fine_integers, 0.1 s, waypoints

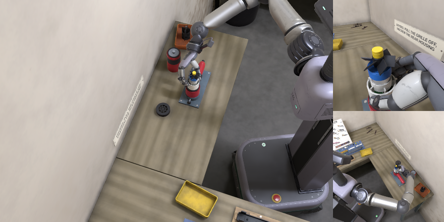R 469 -183 108, -24 73 -64, 95 32 1, 40, tips 12 11 104, 18 63 105, 4 64 105, -10 59 102. Camera 627 664 1480, -3 -47 -88, -99 11 -3
46869,-18344,10803,-13699,-19183,-6541,3989,1179,1104,10438,1762,6330,10515,366,6376,10522,-1040,5921,10165

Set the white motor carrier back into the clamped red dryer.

47126,-18273,10839,-13421,-19321,-6422,2568,1417,3433,9939,1687,4913,10203,350,5541,10297,-1024,5762,10146
